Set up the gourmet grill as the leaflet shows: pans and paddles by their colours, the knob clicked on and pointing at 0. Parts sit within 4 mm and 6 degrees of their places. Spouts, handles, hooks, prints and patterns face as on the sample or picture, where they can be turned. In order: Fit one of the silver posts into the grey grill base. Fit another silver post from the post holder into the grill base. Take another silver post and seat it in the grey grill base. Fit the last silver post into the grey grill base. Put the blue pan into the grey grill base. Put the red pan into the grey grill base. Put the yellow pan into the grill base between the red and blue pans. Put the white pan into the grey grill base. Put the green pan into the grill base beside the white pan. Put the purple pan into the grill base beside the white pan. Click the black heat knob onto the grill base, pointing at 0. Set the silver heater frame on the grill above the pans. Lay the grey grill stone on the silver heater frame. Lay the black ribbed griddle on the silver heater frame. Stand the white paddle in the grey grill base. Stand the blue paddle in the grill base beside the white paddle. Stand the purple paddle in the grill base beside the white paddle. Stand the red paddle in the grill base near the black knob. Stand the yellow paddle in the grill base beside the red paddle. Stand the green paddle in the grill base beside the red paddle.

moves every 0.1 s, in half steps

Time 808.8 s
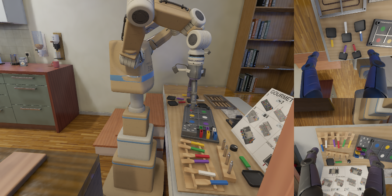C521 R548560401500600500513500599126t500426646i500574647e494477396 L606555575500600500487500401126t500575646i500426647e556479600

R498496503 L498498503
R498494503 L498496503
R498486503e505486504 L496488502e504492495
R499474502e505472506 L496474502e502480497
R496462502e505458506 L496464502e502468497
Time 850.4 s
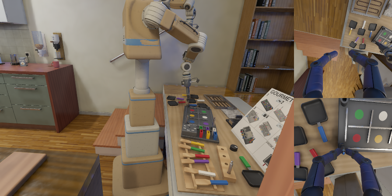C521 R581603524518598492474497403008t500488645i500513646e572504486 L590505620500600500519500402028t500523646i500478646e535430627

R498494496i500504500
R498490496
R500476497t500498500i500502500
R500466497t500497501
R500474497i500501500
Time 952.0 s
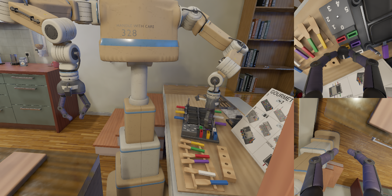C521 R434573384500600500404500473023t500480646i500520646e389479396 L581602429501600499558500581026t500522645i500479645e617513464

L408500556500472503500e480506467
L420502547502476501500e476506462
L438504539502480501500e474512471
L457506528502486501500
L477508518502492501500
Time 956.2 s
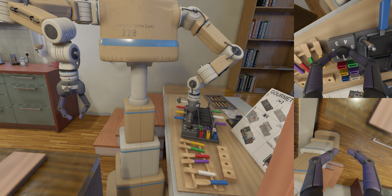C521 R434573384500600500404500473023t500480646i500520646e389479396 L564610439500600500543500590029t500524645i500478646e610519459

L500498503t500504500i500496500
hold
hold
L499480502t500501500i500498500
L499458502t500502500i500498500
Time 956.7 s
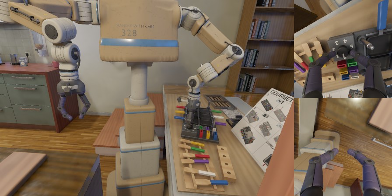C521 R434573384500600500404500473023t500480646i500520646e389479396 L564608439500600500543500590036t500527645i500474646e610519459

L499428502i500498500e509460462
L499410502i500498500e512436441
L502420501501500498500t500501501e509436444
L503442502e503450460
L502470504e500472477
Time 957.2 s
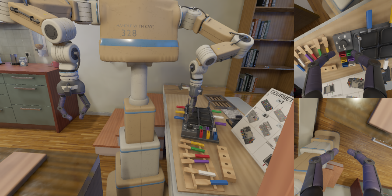C521 R434573384500600500404500473023t500480646i500520646e389479396 L564590438500600499543500590041t500529646i500472646e613506449

hold
hold
hold
B499500500
B493502500
B480505500
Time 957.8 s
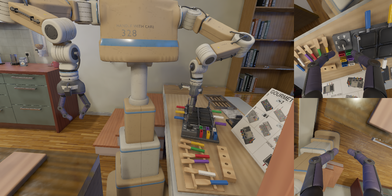C521 R434574384500600500404500473023t500480646i500520646e389479397 L564590439500600500543500590041t500529646i500472646e613505449

B466508500
L500496513 B454511500
B446513500
B442513499
B441513499
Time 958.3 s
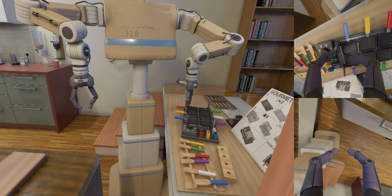C521 R435573411500600500404500474023t500480646i500520646e389479422 L565590465500600500543500590041t500529646i500472646e613505474

B446513500
B453512500
B463509500
B477505500
hold
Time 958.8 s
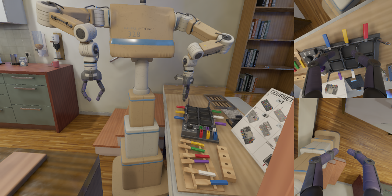C521 R436573433500600500404500474023t500480646i500520646e391479444 L566590488500600500543500590041t500529646i500472646e614505496

hold
hold
hold
hold
hold
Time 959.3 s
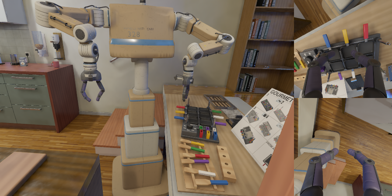C521 R436573432500600500404500474023t500480646i500520646e390479445 L565590487500600500543500590041t500529646i500472646e614505496

hold
hold
hold
hold
L512500517500498500500t500497500i500502501e511492508
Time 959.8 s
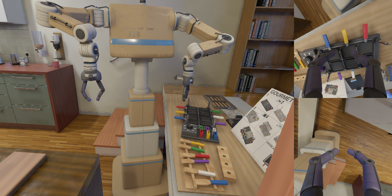C521 R436573432500600500404500474023t500480646i500520646e390479445 L566590487500600500543500590041t500529646i500472646e614505496

L526506535500496500500t500494500i500504501e526492529
L546512559500494500500i500505500e543494562
L559516577500492500500t500494500i500506500e557488590
L568520586500490500500i500506500
L571522589499488502500t500496499i500506499
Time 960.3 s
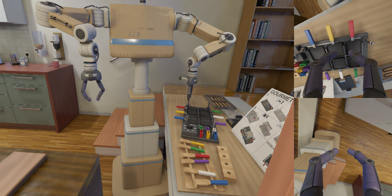C521 R436573433500600500404500474023t500480646i500520646e390479445 L578593502500600500538499593026t500521646i500478647e625502514

L571520589499490502500t500490496i500514495
L570518583500490500500t500499500i500501500
L573518583500490500500t500502501
L575518579499490502500t500505502
L581518576497490500500
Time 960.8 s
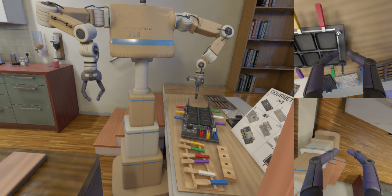C521 R436573433500600500404500474023t500480646i500520646e390479445 L597599525500600501528499596020t500519646i500482646e633488542

L583516573497490500500
L587516571498490499500
L585514567498490499500
L589514565500490500500
L589514562500490500500
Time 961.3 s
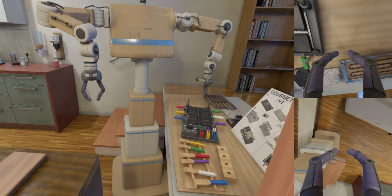C521 R436573433500600500404500474023t500480646i500520646e390479445 L620604543500600500519500598022t500520646i500481647e633479551

L591516561498488499500
L593516563498488499500
L591514561500490500500
L592514564500490500500
L590514560498488499500
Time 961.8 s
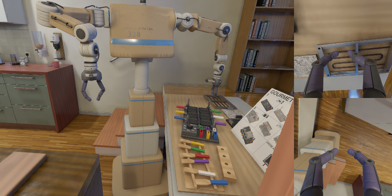C521 R436573433500600500404500474023t500480646i500520646e390479445 L645609559499600500510500600022t500520646i500481647e633484551

L588514559500488497500
L568510546501492498500
L544506531
L522500517500498497500
hold
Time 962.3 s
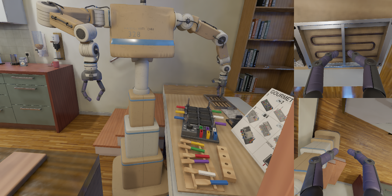C521 R436573433500600500404500474023t500480646i500520646e390479445 L661612569499600500503500600022t500520646i500481647e630496552

hold
hold
L499498502
hold
L499506502
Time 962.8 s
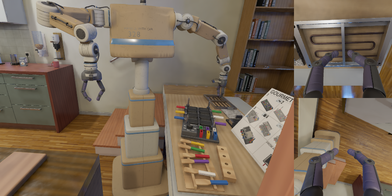C521 R436573433500600500404500474023t500480646i500520646e390479445 L661612569500600500503500600022t500520646i500481647e630496552

L500518503
L500534503
L499546502502502501500
L499542502e458574513
L498530503e462560514
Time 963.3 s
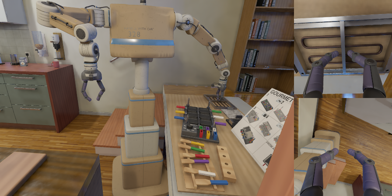C521 R436573433500600500404500474023t500480646i500520646e390479445 L661622569499600501504499600022t500520646i500481647e623510554

L498514503500498497500t500495500i500505500e474534511
L498506503e486516505
Lt500495500i500505500e493506502
Lt500495500i500505500
Lt500495500i500505500
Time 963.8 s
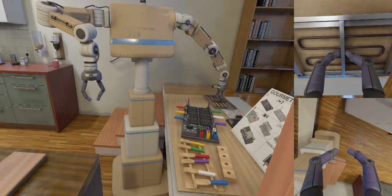C521 R436573433500600500404500474023t500480646i500520646e391479445 L661624569500600500503500600009t500513646i500487647e619515556

Lt500495500i500505500
Lt500496498i500506497
Lt500488494i500519490
Lt500479488i500531481
L497496500t500477487i500533479
Li500533480
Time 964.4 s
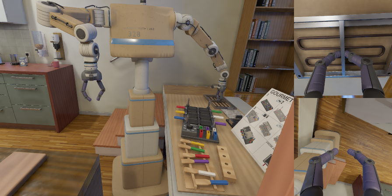C521 R436573433500600500404500474023t500480646i500520646e390479445 L661624569500600500503500600003t500510645i500490646e619515556

L497494500
L497494500
hold
L497492500
L498484499500502500500
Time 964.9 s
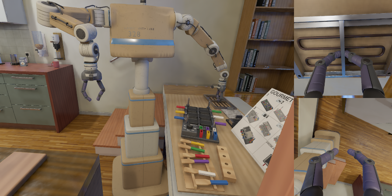C521 R436573433500600500404500474023t500480646i500520646e390479445 L661624569500600500503500600003t500510645i500490646e620514555

L500474500
L499458502500512500500
L498442503500524500500
L496436502500534500500
L496442499500534500500
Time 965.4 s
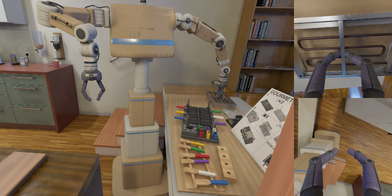C521 R436573433500600500404500474023t500480646i500520646e390479445 L661614569500600501519499598003t500510645i500490646e629499551

L494464498499522502500
L496482502
L496494502500502500500
L499494502
hold
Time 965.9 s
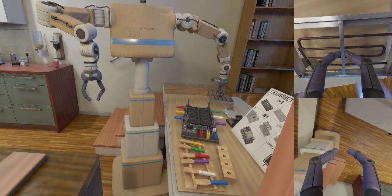C521 R436573433500600500404500474023t500480646i500520646e390479445 L660610569500600500529500596003t500510645i500490646e631494550

L499490502500502500500
L495474496500516500500
L490456493500530500500
L485448486500538500500
L479448482500540500500
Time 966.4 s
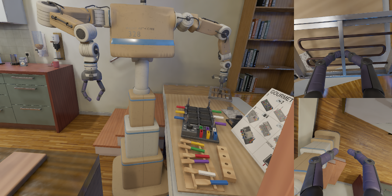C521 R436573433500600500404500474023t500480646i500520646e390479445 L659603567500600501545499589003t500510645i500490646e633484551

L475454476499540502500
L473458472499542502500
Re501500498 L470468467500540500500e499462504
L469474464500540500500e499466502
L466480465500540500500
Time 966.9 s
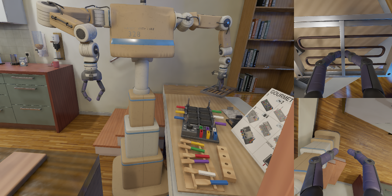C521 R436573433500600500404500474023t500480646i500520646e390479445 L652595559500600501574499567003t500510645i500490646e633471555

L466484459497540500500
L464488465499538502500
L465492464500538500500
L463494462500538500500
L463494460500540500500
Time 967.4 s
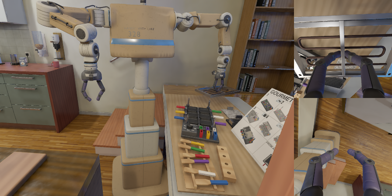C521 R436573433500600500404500474023t500480646i500520646e390479445 L644594548500600500593500536003t500510645i500490646e632468555

L465494464500540500500
L463494462499540502500
L464494461499540502500
L464494461499538502500
L463494462500538500500
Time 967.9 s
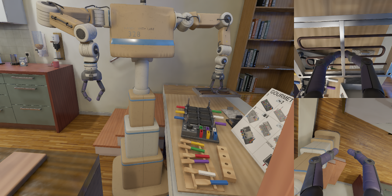C521 R436573433500600500404500474023t500480646i500520646e390479445 L635593538500600500600500501003t500510645i500490646e633469553

L463494462498540499500
L464494461498540499500
L464494461500538500500
L464494461500538500500
L463496462500538500500
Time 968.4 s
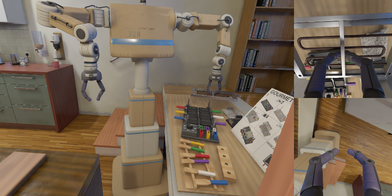C521 R436573433500600500404500474023t500480646i500520646e390479445 L626593527500600500594500465003t500510645i500490646e633473551

L465494464500538500500
L463494462499540502500
L466494462500540500500
L462494461500540500500
L463494462500538500500
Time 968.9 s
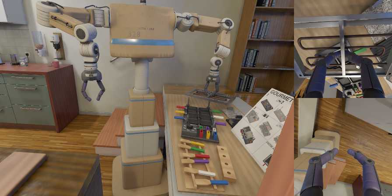C521 R436573433500600500404500474023t500480646i500520646e390479445 L617593517500600500575500434003t500510645i500490646e634479547

L465494464498538499500
L466494462498540499500
L464494461500540500500
L463494462500538500500
L463494462500538500500
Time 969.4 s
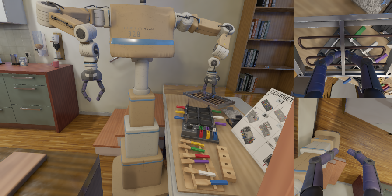C521 R436573433500600500404500474023t500480646i500520646e390479445 L609593506500600500547500412003t500510645i500490646e633488540

L465494464500538500500
L464494461500540500500
L464496461500540500500
L463496462500540500500
L463494462500538500500e487524450
